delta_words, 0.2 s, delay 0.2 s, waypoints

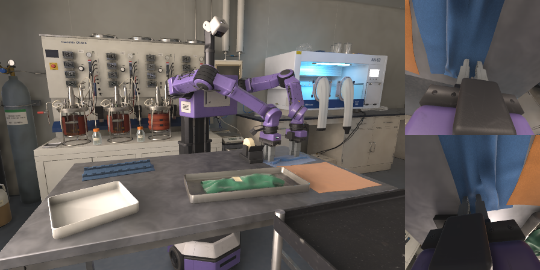R 315 317 1002, 1 100 0, 42 -1 -91, 17. L 466 317 1076, 0 100 -1, -42 1 91, 17. Base. Camera 330, 0 20 98, 100 0 0

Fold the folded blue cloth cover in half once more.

R right 1 down 4 near 4 tipaway 0 open 6 L right 4 down 2 near 5 tipaway 0 open 5 B500500500
